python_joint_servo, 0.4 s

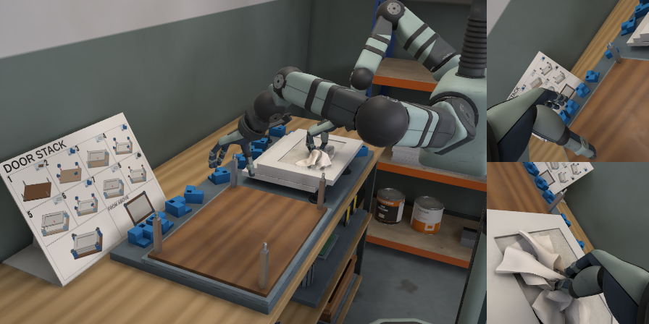R joints 130 11 39 127 35 27 -2, 451 -64 110, 1 0 -100, 97 25 1, 1, tips 13 29 105, 18 42 105, 4 43 106, -11 38 102. L joints 139 71 50 103 59 -1 -65, 512 379 219, 0 0 -100, -99 12 0, 81, tips 13 10 103, 18 -89 104, 3 -89 105, -11 -90 102. Torso joints 704. Base. Camera 15 1345 716, 40 -82 -41, -89 -45 3
right.servo_j([2.263, 0.186, 0.687, 2.209, 0.612, 0.465, -0.028])
right.gripper.move(0.001)
right.move_thumb(0.013, 0.029, 0.105)
right.move_index(0.018, 0.042, 0.105)
right.move_middle(0.004, 0.043, 0.106)
right.move_ring(-0.011, 0.038, 0.102)
left.servo_j([2.420, 1.234, 0.874, 1.805, 1.031, -0.016, -1.129])
left.gripper.move(0.081)
left.move_thumb(0.013, 0.010, 0.103)
left.move_index(0.018, -0.089, 0.104)
left.move_middle(0.003, -0.089, 0.105)
left.move_ring(-0.011, -0.090, 0.102)
torso.move(0.704)
base.move(0.000, 0.000, 0.000)

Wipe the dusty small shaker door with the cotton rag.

right.servo_j([2.336, 0.541, 0.458, 2.295, 0.430, 0.484, -0.445])
right.gripper.move(0.000)
right.move_thumb(0.017, 0.063, 0.089)
right.move_index(0.015, 0.022, 0.095)
right.move_middle(0.004, 0.032, 0.100)
right.move_ring(-0.010, 0.039, 0.103)
left.servo_j([2.420, 1.235, 0.874, 1.802, 1.030, -0.017, -1.132])
